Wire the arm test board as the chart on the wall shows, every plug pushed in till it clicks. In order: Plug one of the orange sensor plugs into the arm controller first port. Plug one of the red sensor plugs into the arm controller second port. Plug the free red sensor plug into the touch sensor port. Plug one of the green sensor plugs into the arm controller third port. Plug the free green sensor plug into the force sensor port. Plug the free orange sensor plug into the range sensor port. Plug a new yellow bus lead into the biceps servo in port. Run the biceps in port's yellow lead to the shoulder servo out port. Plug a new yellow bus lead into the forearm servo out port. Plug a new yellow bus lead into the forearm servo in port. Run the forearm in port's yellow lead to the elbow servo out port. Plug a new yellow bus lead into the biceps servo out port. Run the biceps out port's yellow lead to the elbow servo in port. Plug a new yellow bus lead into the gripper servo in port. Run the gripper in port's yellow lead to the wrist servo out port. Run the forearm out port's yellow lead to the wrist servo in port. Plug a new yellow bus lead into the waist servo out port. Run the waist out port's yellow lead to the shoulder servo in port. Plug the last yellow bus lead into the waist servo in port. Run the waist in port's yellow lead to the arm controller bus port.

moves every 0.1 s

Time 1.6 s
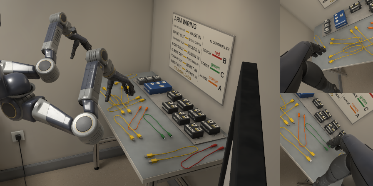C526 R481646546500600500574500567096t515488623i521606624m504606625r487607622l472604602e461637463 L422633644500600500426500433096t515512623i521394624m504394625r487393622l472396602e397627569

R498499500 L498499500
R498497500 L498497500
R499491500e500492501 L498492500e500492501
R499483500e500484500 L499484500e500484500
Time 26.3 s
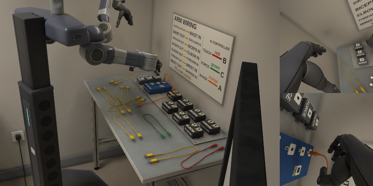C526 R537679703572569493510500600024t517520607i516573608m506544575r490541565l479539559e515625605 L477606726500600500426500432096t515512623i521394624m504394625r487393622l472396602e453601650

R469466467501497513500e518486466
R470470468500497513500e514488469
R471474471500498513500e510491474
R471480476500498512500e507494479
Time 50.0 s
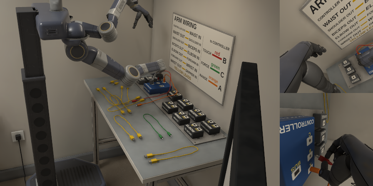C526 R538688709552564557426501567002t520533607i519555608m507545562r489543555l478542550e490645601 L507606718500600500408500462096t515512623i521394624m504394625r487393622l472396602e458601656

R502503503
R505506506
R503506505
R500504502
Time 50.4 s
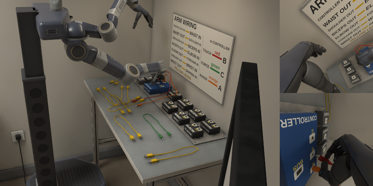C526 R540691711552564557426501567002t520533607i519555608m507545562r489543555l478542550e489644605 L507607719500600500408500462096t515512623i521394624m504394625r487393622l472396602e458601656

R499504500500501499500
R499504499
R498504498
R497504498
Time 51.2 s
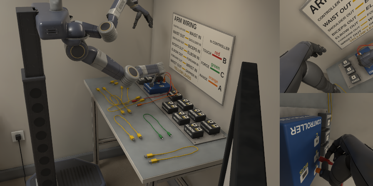C526 R538693709553564556426502568002t518533608i519555608m507545563r489543555l478542550e489645602 L507607718500600500408500462096t515512623i521394624m504394625r487393622l472396602e458601656

R494503494t502517490i504482486
Rt503519489i505481485
hold
hold
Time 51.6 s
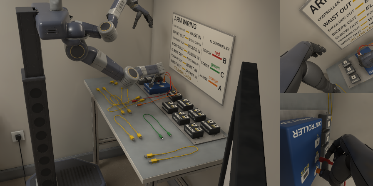C526 R538693708553563556426502568002t518533608i519555608m507545563r489543555l478542550e489646601 L507606718500600500408500462096t515512623i521394624m504394625r487393622l472396602e458601656

R496503498i505481485
R495503499
R495504499
R495505499
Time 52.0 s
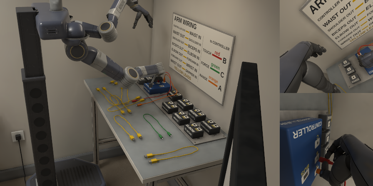C526 R537693708553563556426502568002t518533608i519555609m507545563r489543555l478542550e489646600 L507606718500600500408500462096t515512623i521394624m504394625r487393622l472396602e458601656

R496507498
R496509498
R496510498
R496511498
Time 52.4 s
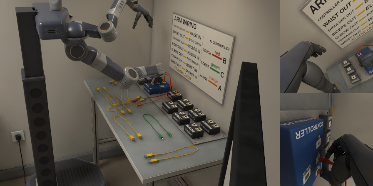C526 R537694708553563556426502568002t517533608i519555609m507545563r489543555l478542550e488647601 L506606718500600500408500462096t515512623i521394624m504394625r487393622l472396602e458601656

R496512498
R496513498
R497513498
R497513498t504520487i504481486
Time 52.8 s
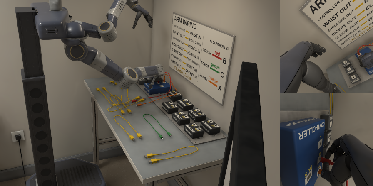C526 R537694708553563557426501568002t516533607i519555609m507545563r489543555l478542550e488647601 L506606718500600500408500462096t515512623i521394624m504394625r487393622l472396602e458601656

hold
hold
hold
hold
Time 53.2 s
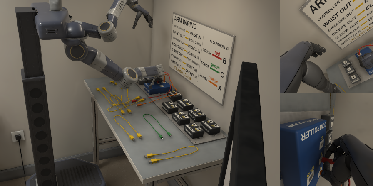C526 R537696708553563556426501568001t514534606i519556610m507545563r489543555l478542550e488647602 L506607718500600500408500462096t515512623i521394624m504394625r487393622l472396602e458601656

R497509499
R497506499
R497504499
R497501498
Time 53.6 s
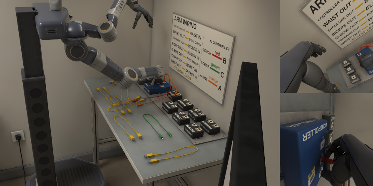C526 R537696708553564556426501568001t515534606i519556610m507545563r489543555l478542550e487648602 L507606718500600500408500462096t515512623i521394624m504394625r487393622l472396602e458601656

R498500498
R498499497
hold
R498499498
R498500498
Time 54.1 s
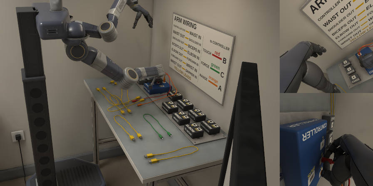C526 R537696708553564556426502567001t515535606i519556610m507545563r489543555l478542550e488648601 L507606719500600500408500462096t515512623i521394624m504394625r487393622l472396602e458601656

R498501498t505518489i505480484
R498502499
R498504499
R498506499
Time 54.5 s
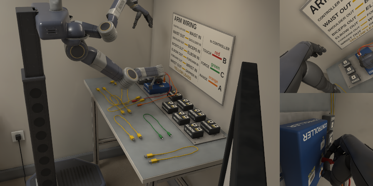C526 R537696708553563556426501568001t515535606i518556610m507545563r489543555l478542550e487648601 L506606718500600500408500462096t515512623i521394624m504394625r487393622l472396602e458601655

R498508498
R498509498
R498511498
hold
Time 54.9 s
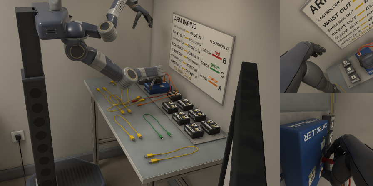C526 R537696708553563557426501568001t514535606i518556610m507545563r489543555l478542550e487648602 L506606718500600500408500462096t515512623i521394624m504394625r487393622l472396602e458601656

hold
R498503498t503510495i503488493
R498497498500500500500t500501500i500498500
R498496498t500499500i500501500
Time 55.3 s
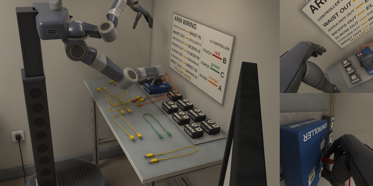C526 R537696708553563557426501568002t515534606i518556610m507545563r489543555l478542550e487648601 L507607719500600500408500462096t515512623i521394624m504394625r487393622l472396602e458601656

R498495498t500497501i500503500
R496489496t500496500i500504499
R493483493t500493499i499509498m500499502r500499502l500499501e506496486
R490478489t500487500i498515498m500499506r500499504l500499503
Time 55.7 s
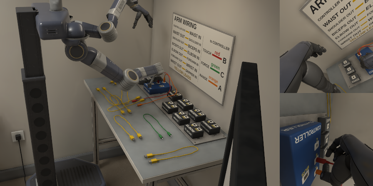C526 R535691705553563557426501568011t515528606i518563609m507544564r490542556l478542551e488648597 L507606718500600500408500462096t515512623i521394624m504394625r487393622l472396602e458601656

R487472484499502501500t501490501r500498507l501498506
R481467479496506504500t501494500m500500506r500500505l501499504
R477465476494509507500m500500506r500500502l501497504
R473465474492512509500r500500502l501499504e514474471
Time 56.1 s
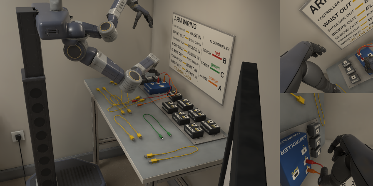C526 R527676695554570547434501575024t516520606i516574608m507544572r490542562l479539557e492644583 L507606718500600500408500462096t515512623i521394624m504394625r487393622l472396602e458601656

R471467473491514511500t501500500l501499503e513471475
R472470474492515512500r500500502
R472475477493514512500r500500502l500500501
R473480481494512511500
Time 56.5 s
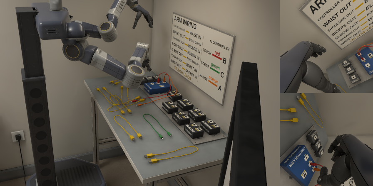C526 R514665684549583528451500587024t517520606i516574608m507544574r490541564l479539559e496633573 L507606718500600500408500462096t515512623i521394624m504394625r487393622l472396602e458601656

R476485485495510509500
R485492492497506505500r500499501
hold
hold
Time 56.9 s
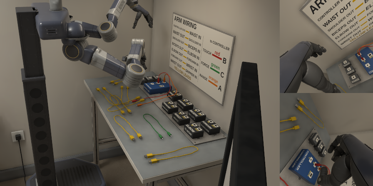C526 R509662680546586521458500591024t517520606i516574608m507544574r490541566l479539559e497631572 L507606718500600500408500462096t515512623i521394624m504394625r487393622l472396602e458601656

hold
hold
hold
B502497504
B509490515
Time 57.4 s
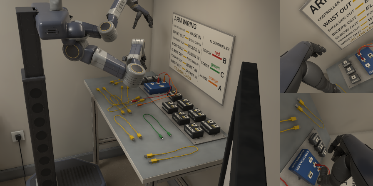C526 R509662681545587521457500590024t517520606i516574608m507544574r490540566l479539559e497631572 L506606719500600500408500462096t515512623i521394624m504394625r487393622l472396602e458601656

B520480530
B529470544
B536463554
B540460560
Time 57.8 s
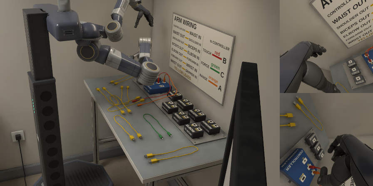C526 R517662689542587527446500584024t517520606i516574608m507544574r490540566l479539559e519631580 L510607727500600500413500450096t515512623i521394624m504394625r487393622l472396602e469601658

B541459562
B539461559
B534466552
B526474540
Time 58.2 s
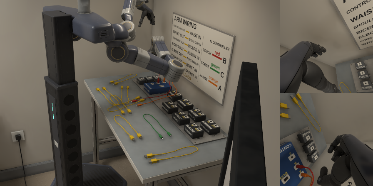C526 R528662702537587534432500573024t517520606i516574608m507544574r490540566l479539559e548631595 L514607738499600500423500436096t515512623i521394624m504394625r487393622l472396602e485601663

B516483526
B507493511
hold
hold
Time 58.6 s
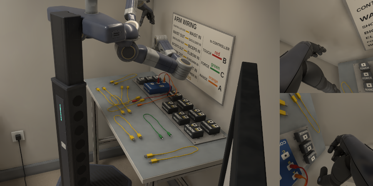C526 R529662707535587536428500570024t517520606i516574608m507544574r490540566l479539559e555631600 L513606741500600500427500432096t515512623i521394624m504394625r487393622l472396602e489601665

hold
hold
hold
hold
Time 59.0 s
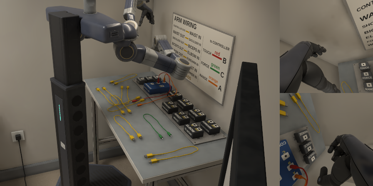C526 R529662707535587536429500570024t517520606i516574608m507544574r490540566l479539559e555631600 L513607741500600500427500432096t515512623i521394624m504394625r487393622l472396602e489601665

hold
hold
R495500494496502504500t500502499i500498499
R493502487492504508500t500507499i501493498m500500498r500500498l500501498 L499500500
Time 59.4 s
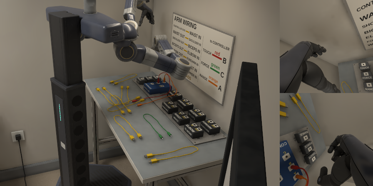C526 R528662705533588533429500571023t517520606i516574608m507544574r490540566l479539559e555631600 L513606741500600500427500432096t515512623i521394624m504394625r487393622l472396602e489601665

R489506480490505510500t500503499i500497499m499500500r501500500l501500500
R484511472489505511500t501508499i501493498m500500498r500500498l501501498
R480516465488506513500t500498501i499502501m500500502r500500501l500500501e498510484
R478520461488506514500i500502501l500500501e497512479
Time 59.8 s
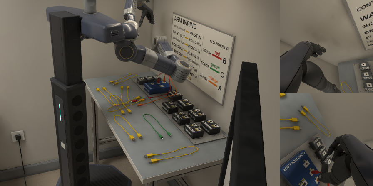C526 R521668693519597516435500576014t517527605i517567606m506544572r490540564l479539558e554634595 L513607741500600500427500432096t515512623i521394624m504394625r487393622l472396602e489601665

R477524459488506514500r500500502e494517475
R477528458488506514500e490521472
R478531460489506514500e486523469
R479532462490505513500e484523468
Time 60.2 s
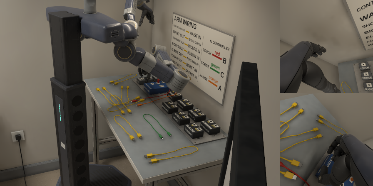C526 R511680674498600498443500582019t517523606i517571607m506544574r490540566l479539560e550643582 L513607741500600500427500432096t515512623i521394624m504394625r487393622l472396602e489601665

R482532466492504511500e482521470
R484532472493504510500e481519474
R487532478495503507500e483515479
R491531484497501504500
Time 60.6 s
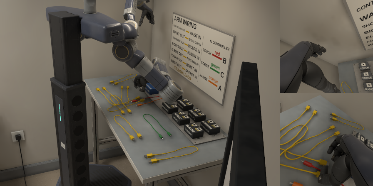C526 R503694661482598489448500585020t517523606i517571607m506544574r490540566l479539560e541651570 L513607741500600500427500432096t515512623i521394624m504394625r487393622l472396602e489601665

R494527490
R496522495
R498513498
hold
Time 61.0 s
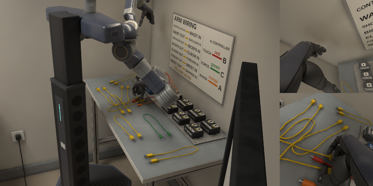C526 R501704658481597488448500585020t517523606i517571607m506544574r490540566l479539560e537654567 L513607741500600500427500432096t515512623i521394624m504394625r487393622l472396602e489601665

hold
hold
hold
R495504498500501500500t501504500i500496500
R492509497t501505500
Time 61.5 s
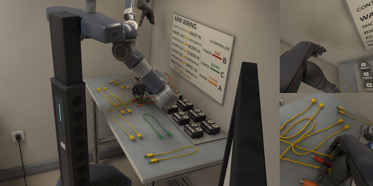C526 R500706658481597488448500586017t517524607i517569607m506544574r490540566l479539560e537655567 L513607741500600500427500432096t515512623i521394624m504394625r487393622l472396602e489601665

R492510498500501500500i500495500
R494510499i500495501
R496509499t500502500i500496500
R498507499
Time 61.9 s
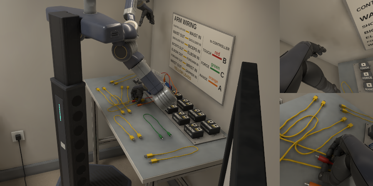C526 R499710657481597488449500586010t517528607i518564608m506544574r490540566l479539560e535656566 L513607741500600500427500432096t515512623i521394624m504394625r487393622l472396602e489601665

R499506499t500503500
R500505499t500503498i501494498m500500499r500500499l500500499
Rt501509496i502489495m500500497r500500497l500500497
Rt501513495i503486494l501500497
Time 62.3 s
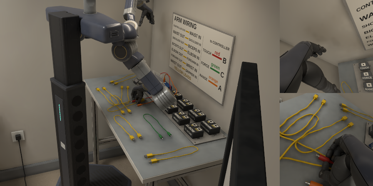C526 R499711657481597489449500586003t518533604i519557605m507544572r490540564l478539558e534657566 L513607741500600500427500432096t515512623i521394624m504394625r487393622l472396602e489601665

Rt500509497i501492497m500500497r500500497
Rt500504500i500496500m500500497r500500497l501501497
Rt499500501i499500501m500500497r500500497
Rt500504499i501496499m500500497r500500497
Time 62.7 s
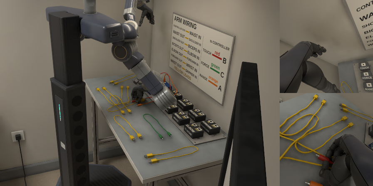C526 R499711657481597489449500586002t518534605i519557606m507544569r490540561l479540555e534657566 L513607741500600500427500432096t515512623i521394624m504394625r487393622l472396602e489601665

Rt500511495i502489495m500500497r500501497l500501498
Rt501517491i503484491m500500497
Rt501517491i503483491m500500497r500501498l500501498
Rt502518490i504483490m500500497r500501498
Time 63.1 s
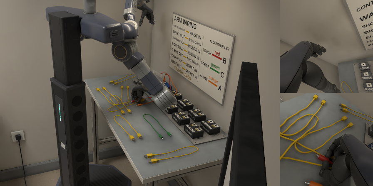C526 R499711657481597489449500586001t519534606i519557607m507544565r490541558l479541552e534657566 L513607741500600500427500432096t515512623i521394624m504394625r487393622l472396602e489601665

Rm500501498l500501498
Ri503482489m500501498r499501498
hold
hold
